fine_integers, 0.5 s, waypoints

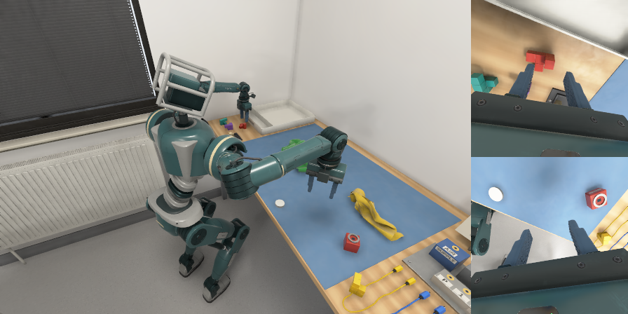R 144 -566 206, 0 0 -100, 22 -98 0, 61. L 606 165 77, -1 1 -100, -33 -94 -1, 50. Base. Camera -459 -746 777, 59 56 -59, 66 -75 -5
14355,-56624,20613,31192,3442,11,6103,60591,16474,7748,-30890,5293,175,4973,0,0,0

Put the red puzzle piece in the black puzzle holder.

7740,-67511,16424,29730,-9717,-28,6103,61277,16551,7512,-31079,4215,-10,4973,-13,0,1
